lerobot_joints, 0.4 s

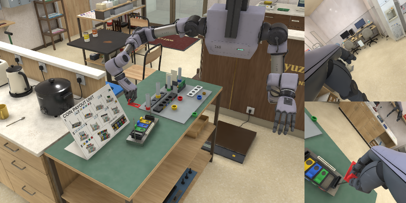R joints -8 75 100 108 -75 -91, 376 -489 277, 13 -5 -99, -5 100 -6, 4, tips 14 37 124, 21 57 125, 5 56 125, -12 43 56, -28 41 51. L joints 0 12 138 7 -80 11, 470 293 367, 34 -3 -94, -94 -3 -33, 96, tips 15 12 123, 26 -105 124, 5 -106 125, -16 -106 122, -40 -102 103. Torso joints 669. Base. Camera 1554 185 1116, -77 -35 -53, -40 92 -3
{"right_j1.pos": -8.3, "right_j2.pos": 75.4, "right_j3.pos": 100.5, "right_j4.pos": 107.8, "right_j5.pos": -75.5, "right_j6.pos": -91.2, "right_grip.pos": 4, "right_thumb_x.pos": 14.4, "right_thumb_y.pos": 37.4, "right_thumb_z.pos": 124.0, "right_index_x.pos": 21.3, "right_index_y.pos": 56.6, "right_index_z.pos": 125.4, "right_middle_x.pos": 5.0, "right_middle_y.pos": 55.9, "right_middle_z.pos": 125.3, "right_ring_x.pos": -11.8, "right_ring_y.pos": 42.7, "right_ring_z.pos": 55.8, "right_little_x.pos": -27.8, "right_little_y.pos": 40.7, "right_little_z.pos": 51.1, "left_j1.pos": 0.0, "left_j2.pos": 11.7, "left_j3.pos": 137.6, "left_j4.pos": 7.2, "left_j5.pos": -80.5, "left_j6.pos": 11.0, "left_grip.pos": 100, "left_thumb_x.pos": 15.0, "left_thumb_y.pos": 12.0, "left_thumb_z.pos": 123.1, "left_index_x.pos": 25.9, "left_index_y.pos": -105.4, "left_index_z.pos": 124.4, "left_middle_x.pos": 5.0, "left_middle_y.pos": -106.2, "left_middle_z.pos": 125.3, "left_ring_x.pos": -16.1, "left_ring_y.pos": -106.3, "left_ring_z.pos": 121.7, "left_little_x.pos": -39.7, "left_little_y.pos": -102.0, "left_little_z.pos": 103.2, "t1.pos": 668.8, "forward.pos": 0.0, "left.pos": 0.0, "turn_left.pos": 0.0}

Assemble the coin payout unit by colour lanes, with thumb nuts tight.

{"right_j1.pos": -5.5, "right_j2.pos": 66.8, "right_j3.pos": 97.2, "right_j4.pos": 100.2, "right_j5.pos": -79.9, "right_j6.pos": -92.6, "right_grip.pos": 0, "right_thumb_x.pos": 17.8, "right_thumb_y.pos": 65.4, "right_thumb_z.pos": 111.1, "right_index_x.pos": 20.3, "right_index_y.pos": 40.1, "right_index_z.pos": 117.9, "right_middle_x.pos": 5.0, "right_middle_y.pos": 43.0, "right_middle_z.pos": 118.3, "right_ring_x.pos": -11.6, "right_ring_y.pos": 42.8, "right_ring_z.pos": 55.7, "right_little_x.pos": -27.4, "right_little_y.pos": 39.9, "right_little_z.pos": 51.7, "left_j1.pos": 0.1, "left_j2.pos": 11.7, "left_j3.pos": 137.6, "left_j4.pos": 7.2, "left_j5.pos": -80.5, "left_j6.pos": 11.0, "left_grip.pos": 100, "left_thumb_x.pos": 15.0, "left_thumb_y.pos": 11.9, "left_thumb_z.pos": 123.1, "left_index_x.pos": 25.9, "left_index_y.pos": -105.4, "left_index_z.pos": 124.4, "left_middle_x.pos": 5.0, "left_middle_y.pos": -106.2, "left_middle_z.pos": 125.3, "left_ring_x.pos": -16.1, "left_ring_y.pos": -106.3, "left_ring_z.pos": 121.7, "left_little_x.pos": -39.7, "left_little_y.pos": -102.0, "left_little_z.pos": 103.2, "t1.pos": 668.6, "forward.pos": 0.3, "left.pos": -0.2, "turn_left.pos": 0.0}
